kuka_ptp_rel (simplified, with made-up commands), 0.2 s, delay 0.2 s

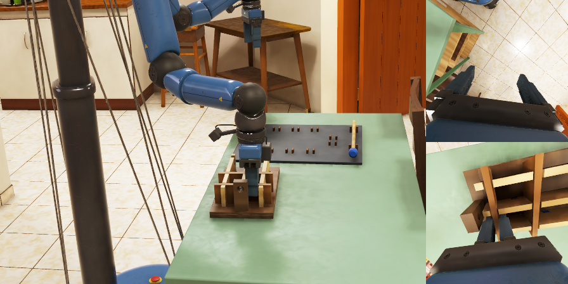R joints 65 8 85 -1 -94 -42, 249 -587 56, -1 0 -100, 39 92 -1, 15. L joints 17 26 88 0 -114 -17, 556 358 208, 0 0 -100, 0 100 0, 94. Torso joints 845. Base. Camera -169 -1976 705, 22 92 -34, 97 -25 -6

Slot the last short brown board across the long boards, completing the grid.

R: PTP_REL {A1 -0.05, A2 0.08, A3 4.49, A4 -0.01, A5 -4.59, A6 -0.02}
